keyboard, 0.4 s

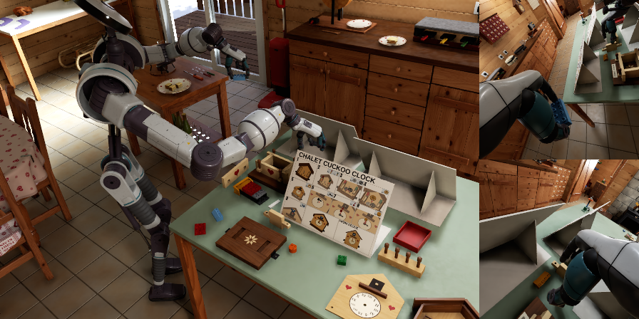R 229 1116 1645, 4 98 17, 95 1 -32, 47, tips 21 12 153, 21 104 155, 9 55 92. L -91 942 2097, 1 100 0, -99 1 16, 34, tips 22 -24 153, 21 -101 155, 8 -56 78. Base. Camera 1295, -5 58 82, 100 9 0

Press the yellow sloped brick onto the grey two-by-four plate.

R> d35 f64 w11 i2 e14 l1 L> x16 thumb -1 0 0
